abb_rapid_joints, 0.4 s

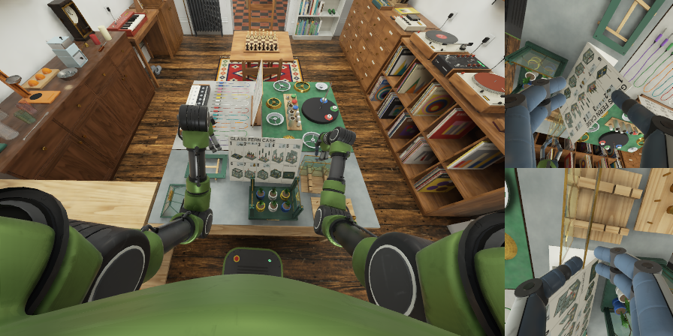R joints 13 20 86 17 -71 154, 639 -325 232, -2 -1 -100, -98 -21 2, 14, tips 0 -16 145, 12 15 146, -12 15 147. L joints -5 17 127 -14 -101 -155, 551 188 427, 13 -12 -98, 90 43 6, 55, tips 0 36 145, 12 -36 147, -12 -36 146. Torso joints 816. Base. Camera 102 3 986, 51 3 -86, 5 -100 0
T_ROB_R: MoveAbsJ [13.4,20.3,85.8,16.5,-70.8,153.9], vmax, fine, tool0;
T_ROB_R: g_MoveTo 13.9;
T_ROB_R: Set_thumb [0.0,-16.2,145.4];
T_ROB_R: Set_index [11.5,14.7,146.2];
T_ROB_R: Set_middle [-11.5,14.8,146.8];
T_ROB_L: MoveAbsJ [-5.3,16.7,127.2,-14.3,-100.7,-154.5], vmax, fine, tool0;
T_ROB_L: g_MoveTo 55.0;
T_ROB_L: Set_thumb [0.0,36.4,145.0];
T_ROB_L: Set_index [11.5,-35.6,146.8];
T_ROB_L: Set_middle [-11.5,-35.7,146.3];
Set_torso [816.1];
Set_base [0.0,0.0,0.0];

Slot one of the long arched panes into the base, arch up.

T_ROB_R: MoveAbsJ [17.6,27.2,71.6,10.7,-60.0,163.6], vmax, fine, tool0;
T_ROB_R: g_MoveTo 14.4;
T_ROB_R: Set_thumb [0.0,-16.5,145.3];
T_ROB_R: Set_index [11.5,15.2,146.2];
T_ROB_R: Set_middle [-11.5,14.9,146.8];
T_ROB_L: MoveAbsJ [-5.3,16.6,127.3,-14.3,-100.8,-154.5], vmax, fine, tool0;
T_ROB_L: g_MoveTo 55.2;
T_ROB_L: Set_thumb [0.0,36.6,145.1];
T_ROB_L: Set_index [11.5,-35.9,146.8];
T_ROB_L: Set_middle [-11.5,-35.6,146.4];
Set_base [-0.1,0.2,0.0];
